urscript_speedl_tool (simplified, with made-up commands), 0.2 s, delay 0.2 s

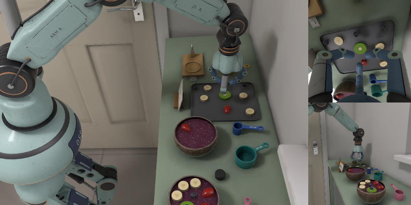R 157 727 780, -1 100 3, 69 3 -73, 28, tips 0 -22 133, 19 11 133, -20 11 132. Camera 1641, -8 70 71, 99 11 0

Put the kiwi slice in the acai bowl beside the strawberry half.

speedl(in_tool([-0.001, -0.002, 0.006, 0.00, 0.00, 0.00]), a=5)
rq_move(204)
set_thumb([0.000, 0.000, 0.000])
set_index([0.000, 0.000, 0.000])
set_middle([0.000, 0.000, 0.000])
